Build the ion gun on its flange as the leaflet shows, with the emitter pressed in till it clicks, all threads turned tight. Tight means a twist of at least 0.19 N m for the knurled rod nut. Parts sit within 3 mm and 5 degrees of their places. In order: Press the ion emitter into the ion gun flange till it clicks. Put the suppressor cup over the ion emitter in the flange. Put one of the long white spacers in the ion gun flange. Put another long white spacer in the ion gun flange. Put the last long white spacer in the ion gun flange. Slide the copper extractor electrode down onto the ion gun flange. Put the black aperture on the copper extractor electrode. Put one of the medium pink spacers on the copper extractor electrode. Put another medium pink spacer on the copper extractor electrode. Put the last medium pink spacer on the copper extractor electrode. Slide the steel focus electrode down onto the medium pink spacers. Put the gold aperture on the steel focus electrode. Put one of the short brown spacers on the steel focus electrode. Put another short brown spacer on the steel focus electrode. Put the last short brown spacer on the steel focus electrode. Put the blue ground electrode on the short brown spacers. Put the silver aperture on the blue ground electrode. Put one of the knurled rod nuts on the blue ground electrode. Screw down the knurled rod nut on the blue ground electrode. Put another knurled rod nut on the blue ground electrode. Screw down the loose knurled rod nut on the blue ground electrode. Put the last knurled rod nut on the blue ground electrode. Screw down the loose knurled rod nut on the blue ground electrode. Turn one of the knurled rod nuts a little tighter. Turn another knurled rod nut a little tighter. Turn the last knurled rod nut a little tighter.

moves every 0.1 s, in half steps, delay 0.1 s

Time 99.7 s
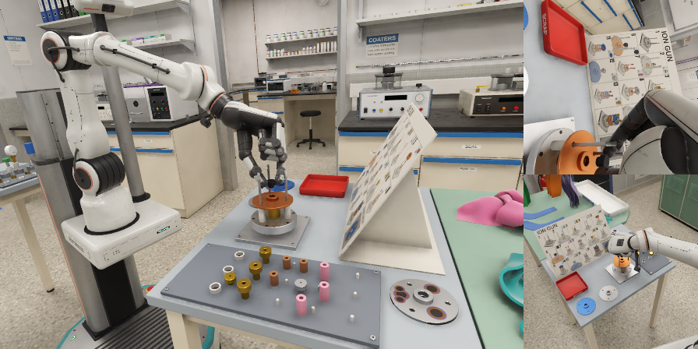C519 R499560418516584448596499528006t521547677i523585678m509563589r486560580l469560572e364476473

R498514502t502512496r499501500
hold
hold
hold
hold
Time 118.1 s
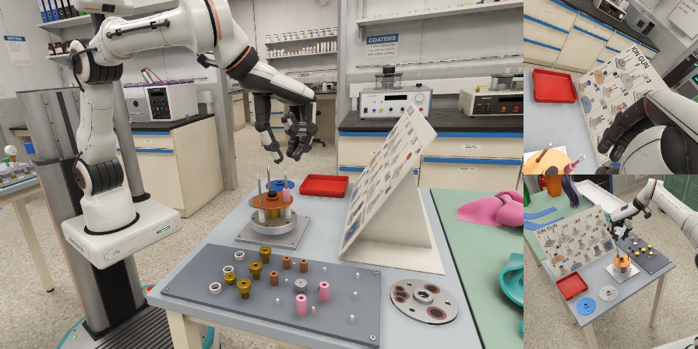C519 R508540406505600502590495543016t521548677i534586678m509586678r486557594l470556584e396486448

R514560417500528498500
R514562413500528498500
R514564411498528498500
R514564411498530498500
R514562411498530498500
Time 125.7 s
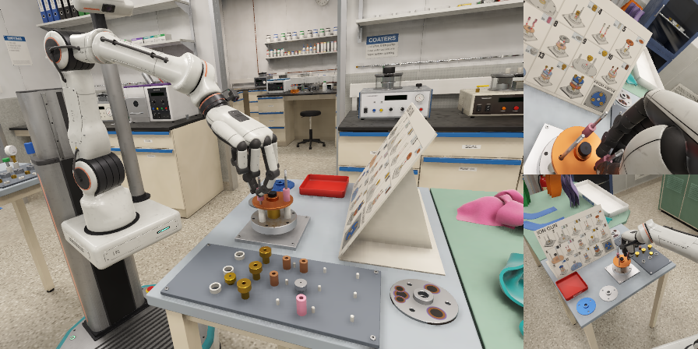C519 R492561412505600497581495441004t522554677i534579678m508579678r486561580l469560572e367476471

hold
hold
hold
Rt500509497i499495498m500497499
R498500500t500503499i500498499m500499499
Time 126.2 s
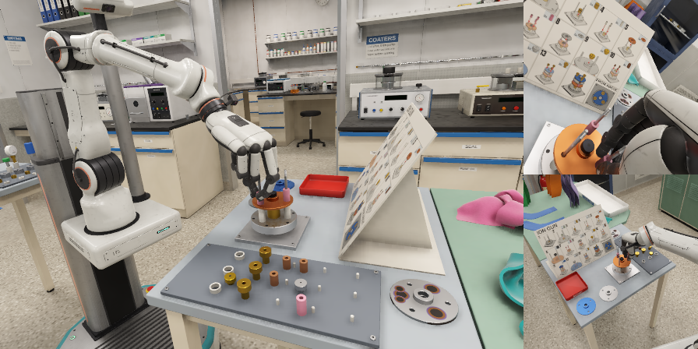C519 R491563412505600497581494442004t522554677i534579678m508579678r486561580l469560572e367476471

Rt500499500i500501500m500501500
Rt500499500i500501500m500501500
Rt500498500i499502500m500502500
Rt500498500i500502500m500502500
Rt500495500i500506500m500505500r500499502l500499502
Ri500505500r500498506
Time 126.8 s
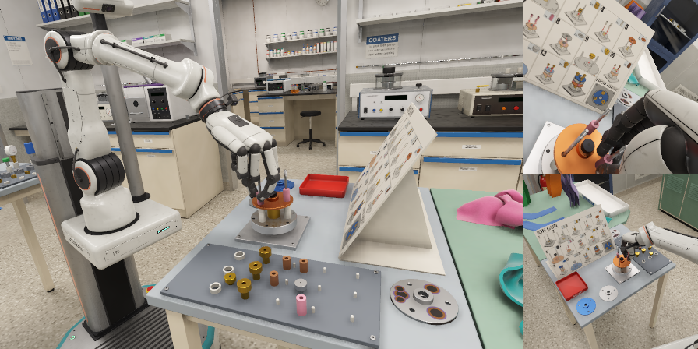C519 R491563412505600497581494442009t521551677i534581678m509582678r486561580l469560572e367476471

Ri500503500m500502500r500498505l501497507
Rr500498509l501499504
Ri500499500l501498507
Rr500499507l501499506
Rr500500503l501498504
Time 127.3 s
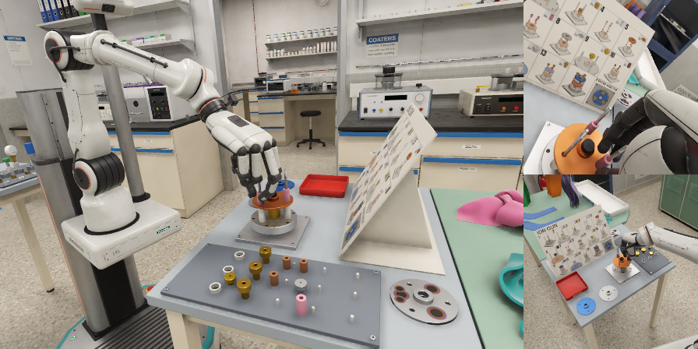C519 R491563412505600497581494442017t521547677i534586678m509586678r486557590l469557579e367476471

Rr500500502l500500502
Rl500500501
R498496500
R498484500
R498466500
R498438500
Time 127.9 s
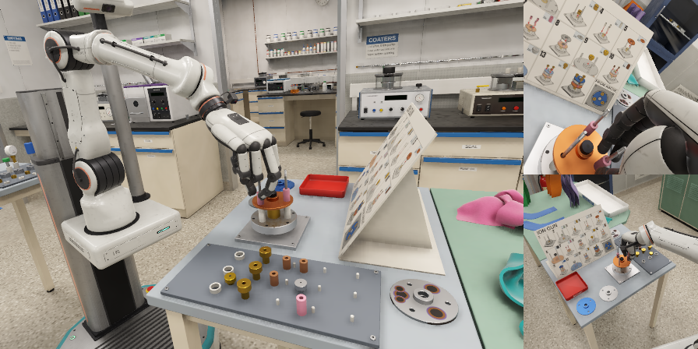C519 R491561412505600497581494442017t521547677i534585678m508586678r486557594l469555584e367476471

R500416498
R501416492
R503428482
R508450465
R511476451500498500500
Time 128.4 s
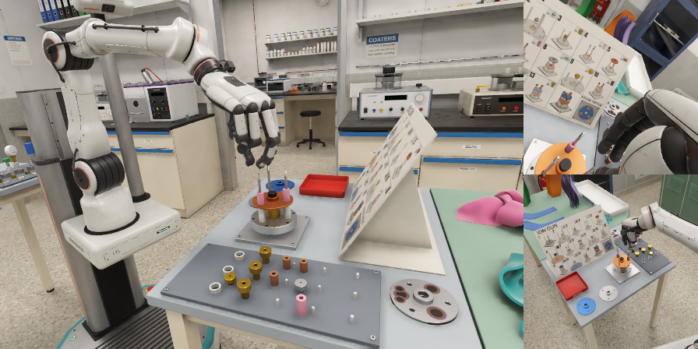C519 R492541409506600497581494442017t521547677i534585678m508585678r486557594l469555584e365476472

R514510437500496500500
R517532427500494500500
R518548419500496500500
R518554415500496500500
R520556414498496498500
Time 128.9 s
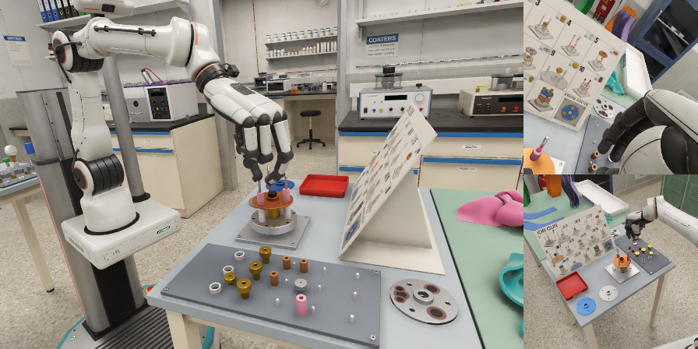C519 R497547390504600498584496445017t521547677i534585678m508585678r486557594l469555584e377477464

R520556412498496498500
R518554415498496498500
R518554415498496498500
R518554415498496498500
R520556414498496498500
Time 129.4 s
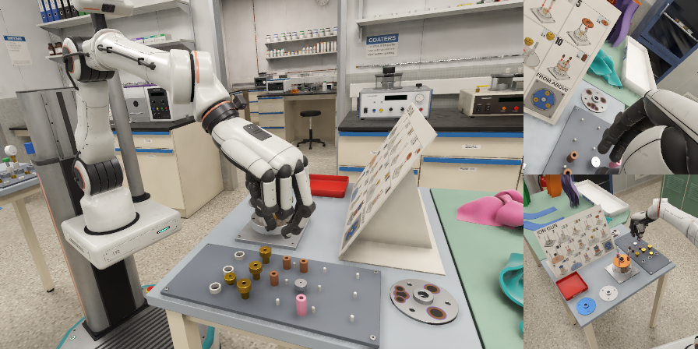C519 R503563367504600499586496450017t521547677i534585678m508585678r486557594l469555584e391484449

R518552419498496498500
R515546429498496496500
R510532447
R506520468498498498500
hold
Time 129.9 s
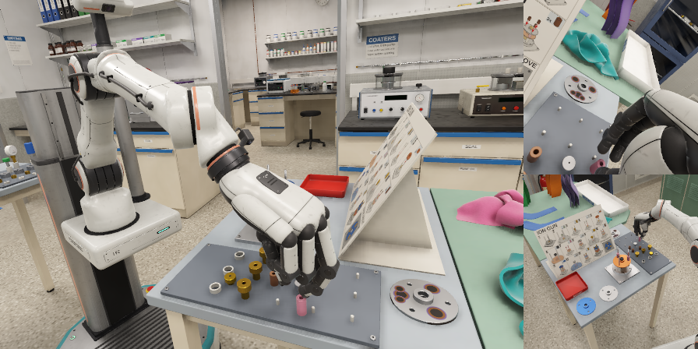C519 R507575348504600499588496453017t521547677i534585678m508585678r486557594l469555584e401495433

R500500498
R498498502498502498500
hold
hold
R500496500
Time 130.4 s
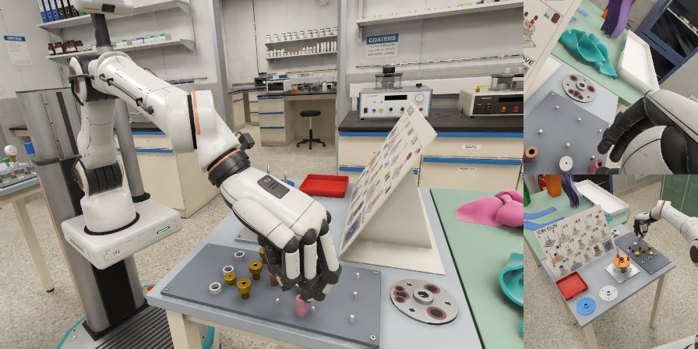C519 R508576347505600498588495453017t521547677i534585678m508585678r486557594l469555584e402495433

hold
R498506500
R498520500
R498528500
R498526502
R498518502
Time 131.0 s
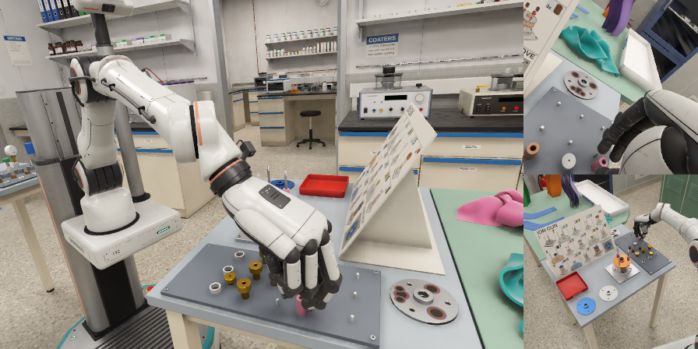C519 R508580347505600498588495453017t521547677i534585678m508585678r486557594l469555584e403496432

hold
R498500500
hold
Rt500501500i500498500
Rt500505500i500494500m500495500
Ri500494500
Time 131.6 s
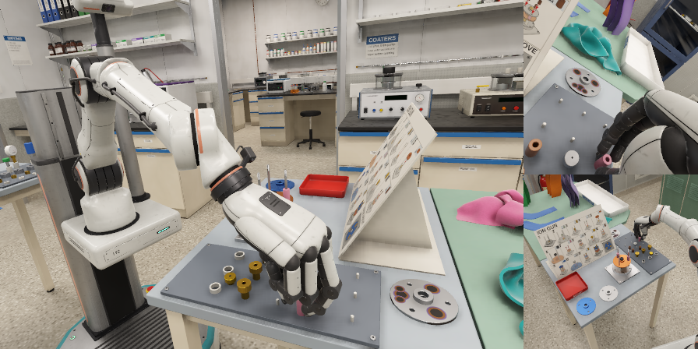C519 R508582347505600498588495453016t521548677i534584678m508585678r486557594l469555584e403496432

Rt500505500i500493500m500495500
Rt500505500i500493500m500495500
Rt500500499i499499499m500495500
Rt500504499i499496499m500499499
Rt501509497i498495498m500498498r500500498l501500498
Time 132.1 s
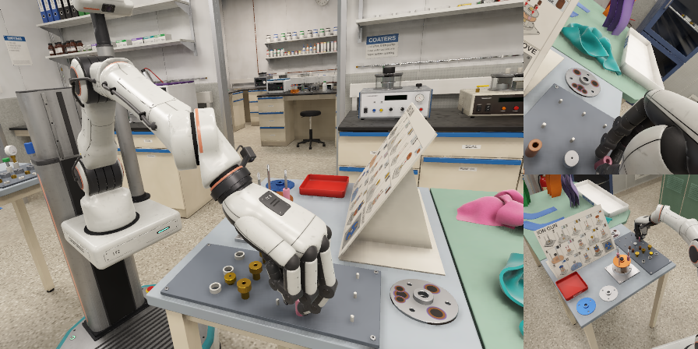C519 R508582347505600498588495453006t521551677i534578679m509578679r486557594l469555584e403496432

Rt501512497i499494498m500498498r500500496l501501496
Rm500496498r500500496
Rt502510497i499494498r500500496l501501496
Rr500500496l501501497
Rr500500496l501501497
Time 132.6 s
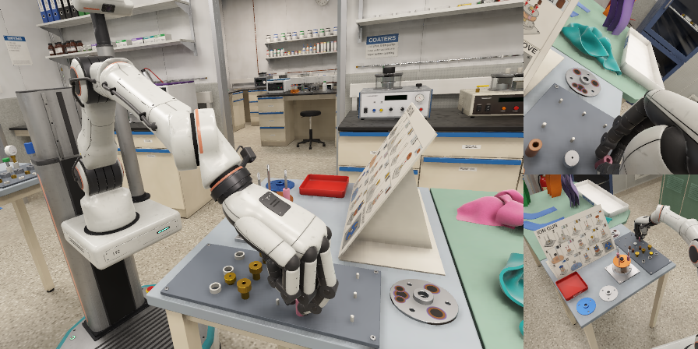C519 R508582347505600498588495453004t521553677i534577679m509579678r486557588l470557579e403496432

Rr500501496l500501497
R498488500
R498476502r499501496l500501497
R497462512500496500500
R494450532500490500500r499501497l500501497
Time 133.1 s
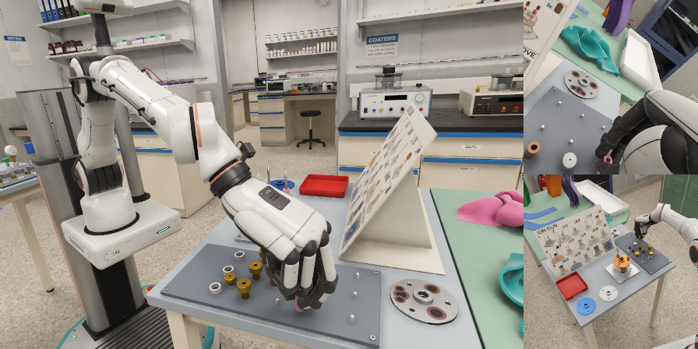C519 R508579347505600498588495453004t521553676i535577679m509579678r486558583l470558574e402496432

R490446555500482500500
R487450577500476500500t502510497i498493498m500495498r500502498l500501499
R486456589502472500500t502511497
R485454593502470502500t502513496i498492497m500494497r500502499
R485454593502470502500
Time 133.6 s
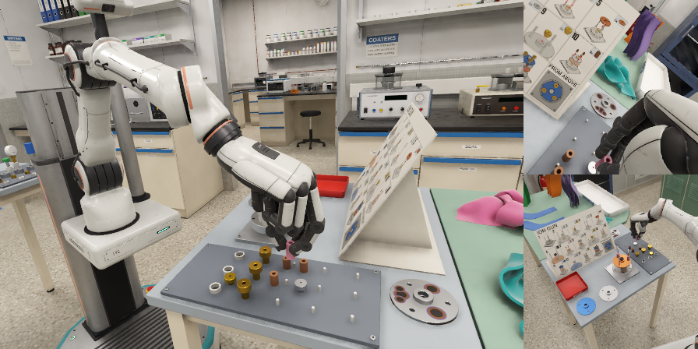C519 R505566366506600498596494472004t521553677i534577679m509579678r486560580l469560572e396488441

R487454595502470502500
R485454593502470502500
R485454593504470502500
R487454593504470502500
R487454593504470502500
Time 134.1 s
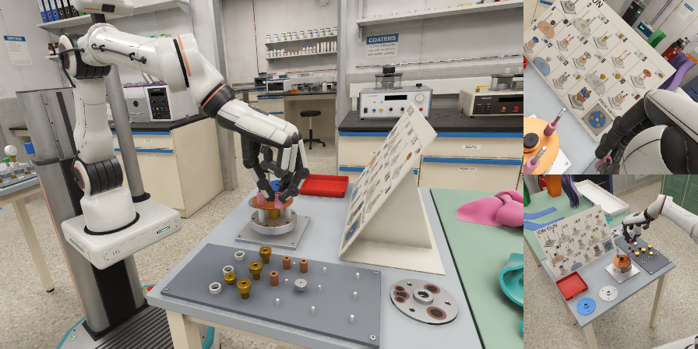C519 R501553391506600499600494500003t521553677i535576679m509579678r486561580l469560572e387481452

R485456593504470502500
R485460595504470502500
R485464593504470502500
R486470587502472502500
R489480569502478500500
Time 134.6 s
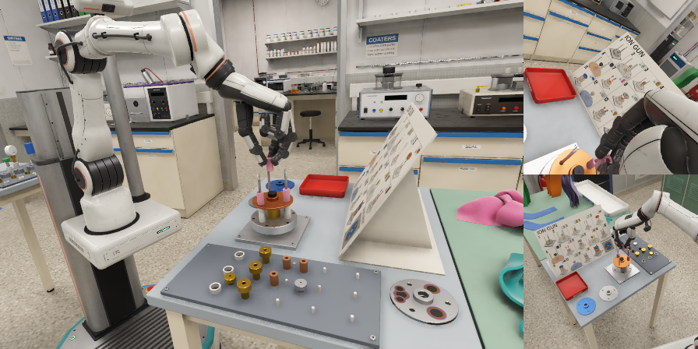C519 R498543417505600501596495528003t521553677i535576679m509579678r486561580l469560572e380478461

R491490547504486500500
R494498523504492502500
R497500508
Rt503510497i498495498m499496498
hold
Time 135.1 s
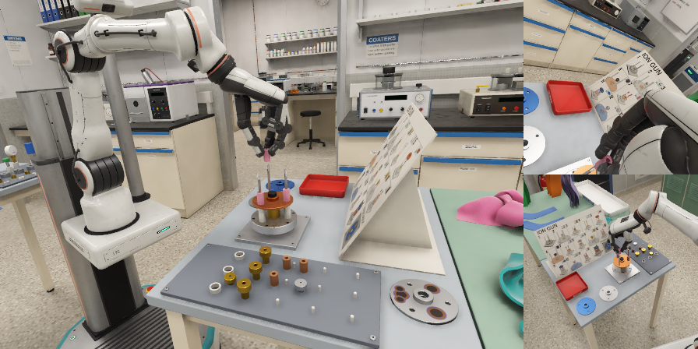C519 R497541426505600502593495537003t521553677i535576679m509579678r486561580l469560572e378478463

Ri498494498
hold
R498500500
R498504500502500500500
R500506500
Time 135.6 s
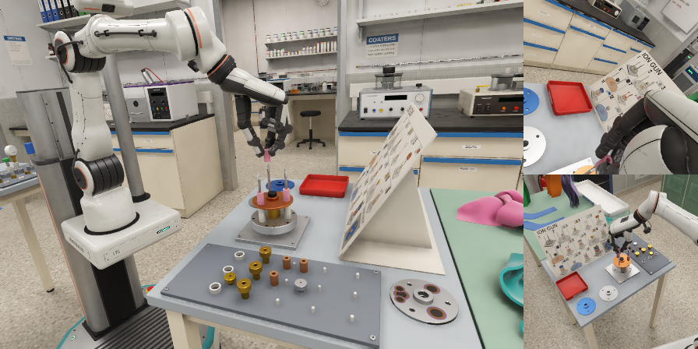C519 R497541426505600503593495537004t522553677i534577679m508579677r486561580l469560572e378478463

R500508500502500500500
R498508502
R496510500
R496508500
R498504500
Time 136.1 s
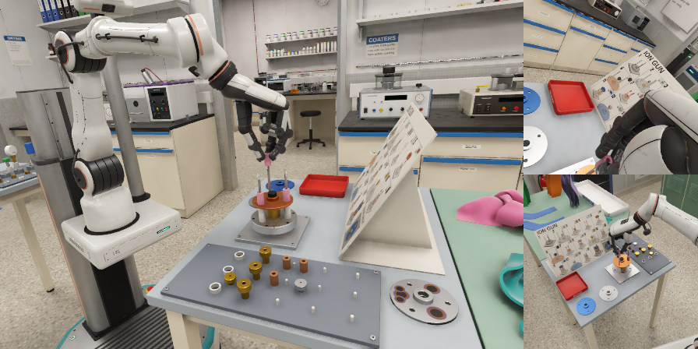C519 R497544426504600504593494537004t522553677i534577679m508579677r486561580l469560572e379478463

hold
hold
R498514500t501509498m500497499
R496536500
R496560500
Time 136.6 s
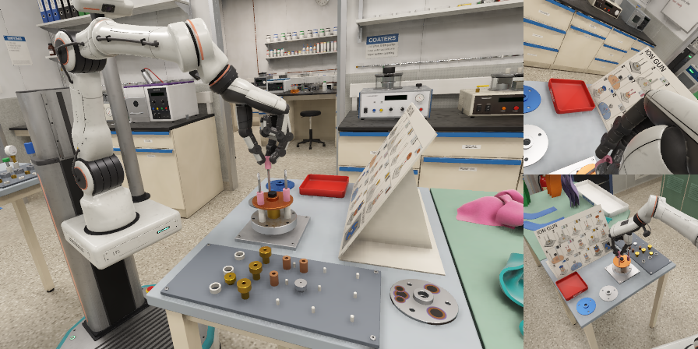C519 R497547426505600504593494536004t521553677i534577679m508579678r486561580l469560572e379478463

R498574500
R498564500t502510497
R498542500t502512496i498492497m500495498
R496516500500500498500t502513496
R496502500t502510497i498493497m500496498
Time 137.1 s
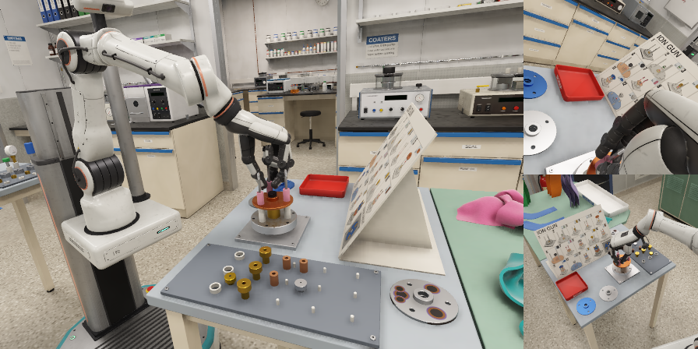C519 R497562426504600504593494537004t521553677i534577679m509579678r486561580l469560572e381478461

hold
R498498500t502509497i498494498
Rt501507498i499495499m500497499
Rt500502500i500498500m500499500
R498500500t500499500i500500499m500501500
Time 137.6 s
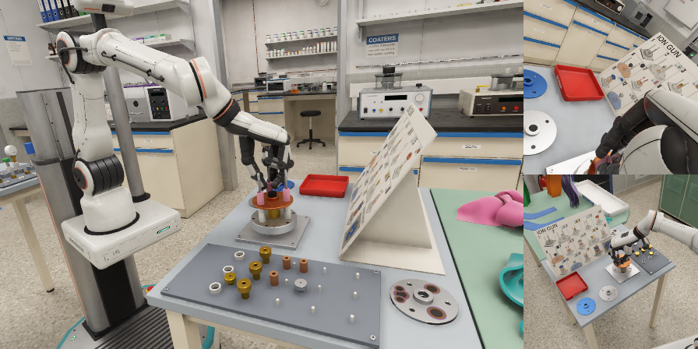C519 R497563426505600504593494537004t521553677i534577679m509579678r486561580l469560572e381478461

Rt500499500i500501500m500501500
Rt500499500i500502500m500502500
Rt500498500i500503500m500503500
Rt500495499i500507499m500506499r500499502l500499502
Rm500505500r500498506l500500504
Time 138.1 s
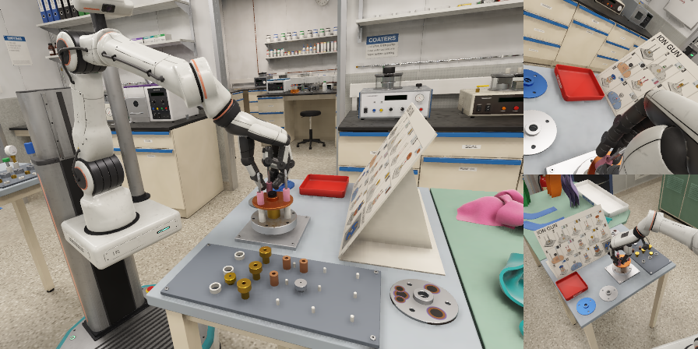C519 R497563426505600504593494537010t521550677i534580679m509582678r486561580l469560572e381478461

Rt500498500i499504500m500502500r500498505l500498505
Rr500498509l501497508
hold
Rr500499507l501500502
Rr500500503l501500502
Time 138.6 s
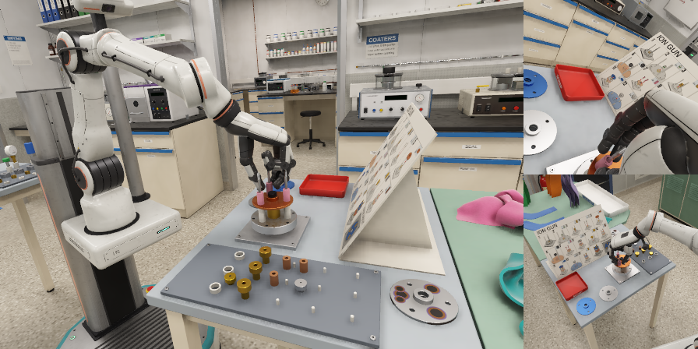C519 R497563426505600504593494537017t521547677i533586678m509585678r486557591l469556582e381478461

Rr500500502
Rl501499503
Rl500499502
R498494500
R498482500
R498466500
R498444500
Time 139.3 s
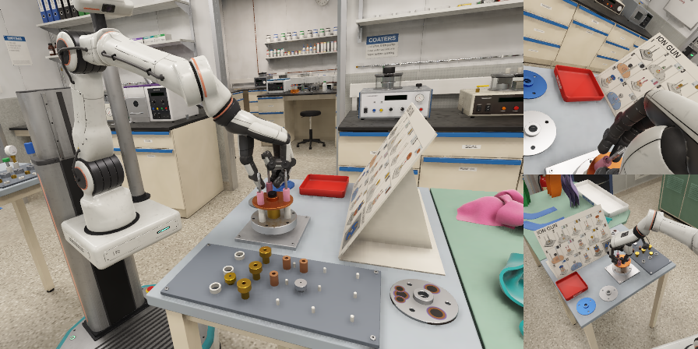C519 R497561426505600504593494537017t521547677i533586678m509585678r486557594l469555585e381478462

R498432500
R498442500
R498464500
R498484500
hold
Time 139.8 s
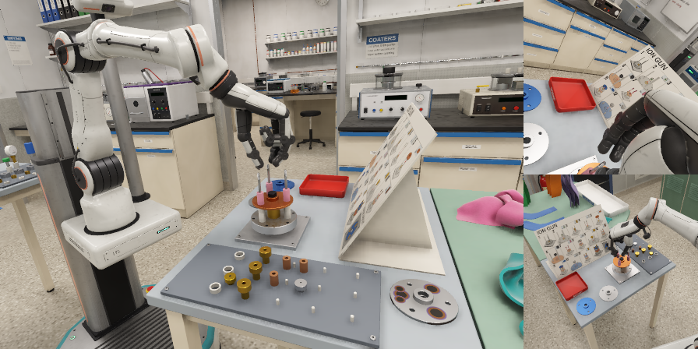C519 R497548426505600504593494536017t521547677i533586678m509585678r486557594l469555585e379478463

hold
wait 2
Rt500497500i500505501m500498499
Rt500482503i499523504m499486486
Rt500460503i494544503m499474460
Rt501449499i490551497m500480448
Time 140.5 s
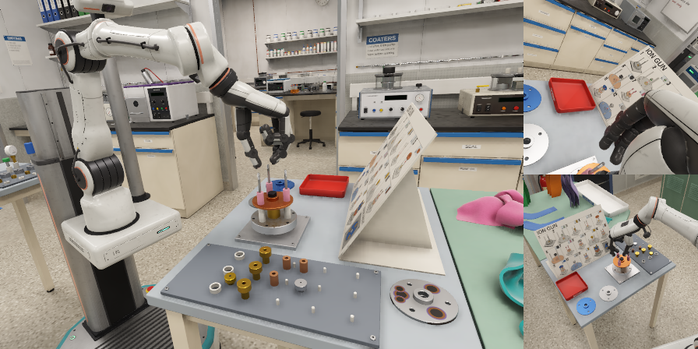C519 R497547426505600504593494537031t521536679i533602682m508575668r486557594l469555585e379478463

Rt501459496i491537493m501492451
Rt501475495i494518494m501500472
Ri497508497
Rt500496499m500502494
hold
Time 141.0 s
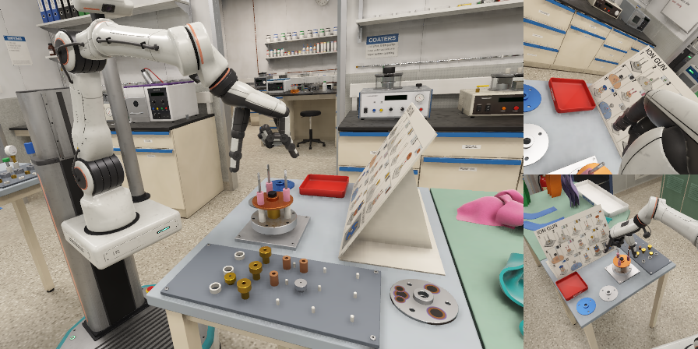C519 R497547426505600504593494537096t522485675i522643678m508560609r486557594l469555585e379478463

hold
R497508512t500501500i500501500
R494518526t500506501i500495500
R493528541498502500500t500512501i500489500
R492536551t500515501i500488500
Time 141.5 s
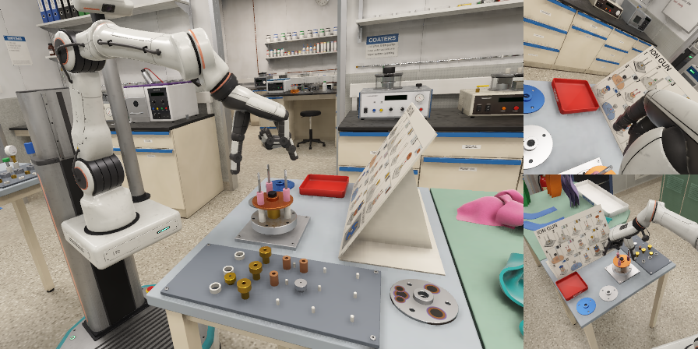C519 R497550430505600504593494536091t522488676i522640678m508562606r486557594l469555585e378477464

R492540555t500513500i500489500
R492538553500502500500t500513500i500488500
R490538555500502500500t500513500i500488500
R490540555t500513500i500488500
R491544549t500511500i500488493
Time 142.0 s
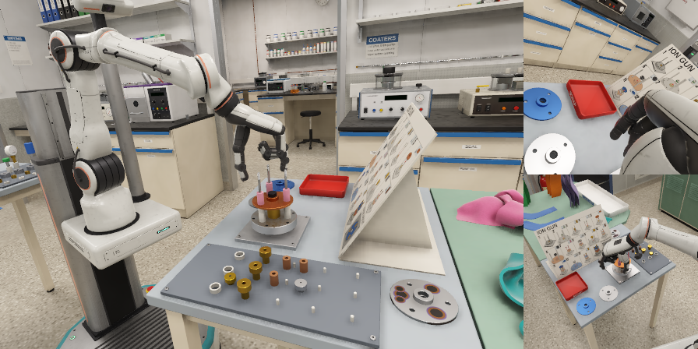C519 R495562445504600503594495535058t522511677i522619678m508562606r486557594l469555585e373476469

R493546545500502500500t500510496i500488487
R493552541t500509490i502488480
R492554535t501510483i502490486
R492556533500500498500t500506487i501497493
R494556532t500504490i500498498
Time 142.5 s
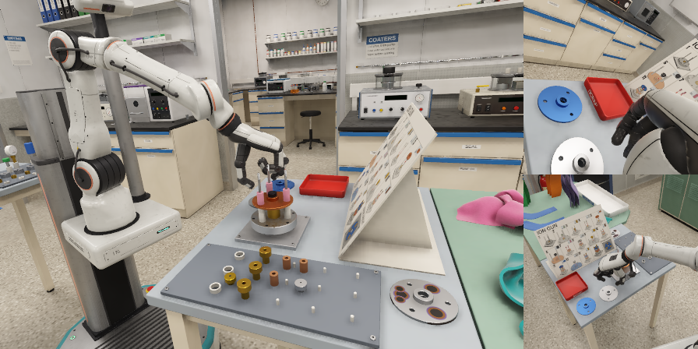C519 R494576456504600503594495534031t523529663i524599657m508562606r486557594l469555585e371476470

R496546526t500504494i500497500
R495532518500502500500t501504496i500497500
R497514508t501503498
Rt501503500
R498498500
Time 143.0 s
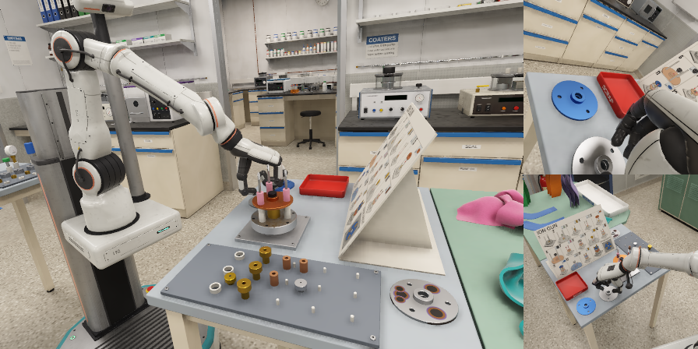C519 R493586461504600502594496533024t523534655i524597657m508562605r486557594l469555585e373476470

Rt500502500
R498500500
R498512500
R498524500
R498528498
R498524498
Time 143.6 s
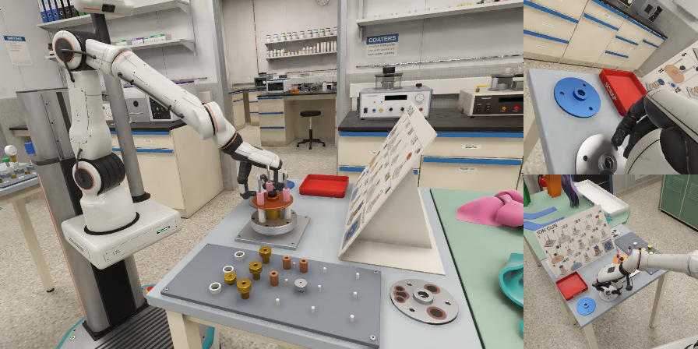C519 R493589462504600503594496533022t524536655i524597657m508562605r486557594l469555585e374477470

R498514498
hold
hold
Rt501504500i501495500
hold
Ri501495500
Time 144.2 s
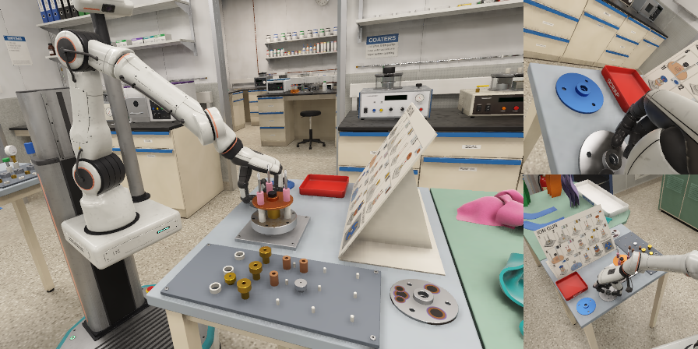C519 R493592461504600503594495533018t524539654i524594657m508562605r486557594l469555585e376477469

Rt500502501i500499500
hold
R498500500t500502500
Rt500503500
Rt500503500
Rt500499500i500499500
Rt501505498i501492497m500500498r500500498l501500498
Rt501513495i502485494m501500495r500500496l501501496
Rt502518492i503482491r500500496
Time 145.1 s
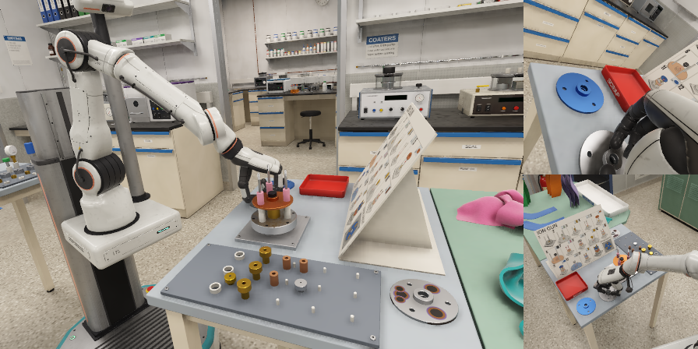C519 R493592461504600503594495533010t525544654i525589655m508562604r486557592l470555583e376477469

Rm500500495r500500496l501501496
Rt502519492i503483492m500500496r500500496l501501497
Rm500500496r500500496l501501497
Rm500500496r500501496l500501497
Rm500500496r500501496l500501497
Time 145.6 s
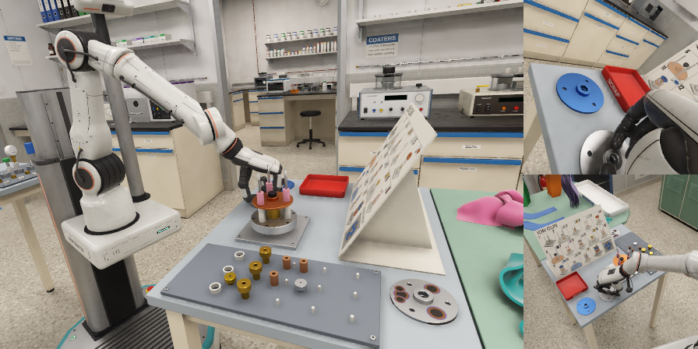C519 R493592461504600503594495533009t525545654i525589656m509562596r486557586l470557578e376477469

R498494500m500500496r499501496l500501497
R498486500m500500496r499501496l500501497
R500468496498500498500
R501446490m500502498r500502498l500501498
R503426482500498500500
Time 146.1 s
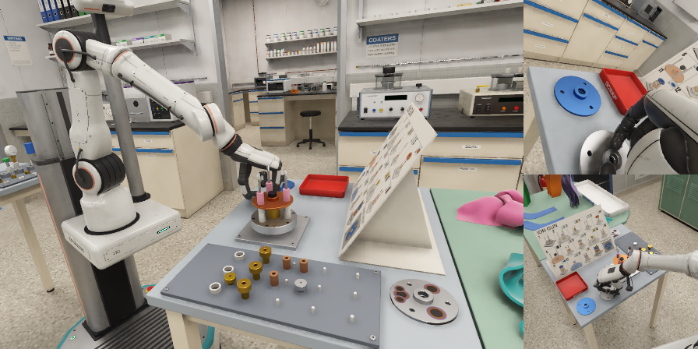C519 R493588461505600502594495533009t525545654i525589656m509562590r486558580l469559573e374477470

R502416474
R504414468m500500499r499502499
R504412466
R504412468
R504414468
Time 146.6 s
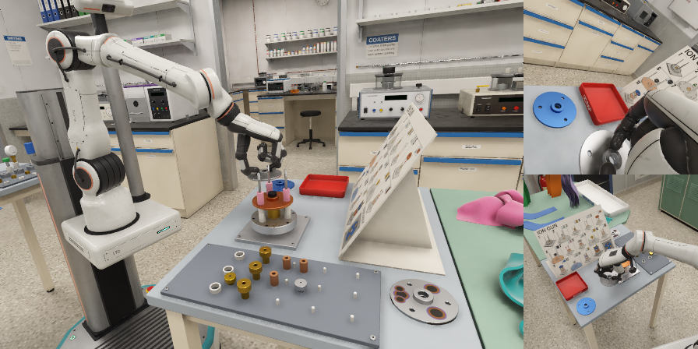C519 R494566454505600502594495534010t525545654i525589656m509564589r485561579l469560572e369476471

R503420464
R503434460500498500500
R505450452
R508470439
R511484427500498502500
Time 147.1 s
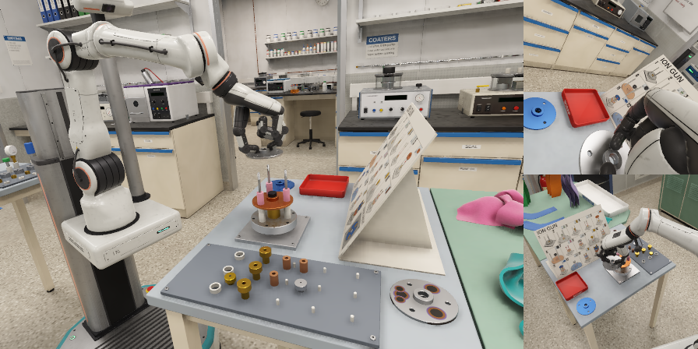C519 R496548442505600502594495535010t525545654i525589656m509564589r485561579l469560572e370476470

R510492417
R510494415
R509496427500498500500
R506496445
R503496464
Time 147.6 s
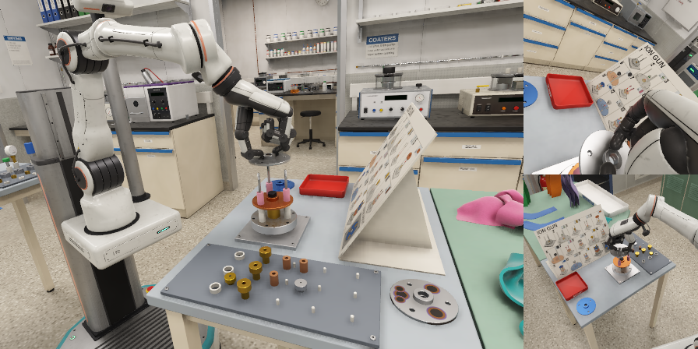C519 R499547422504600503593495537010t525545654i525589656m509564589r485561579l469560572e381478461

R499496480
R498496494
hold
hold
R498502500500500500500
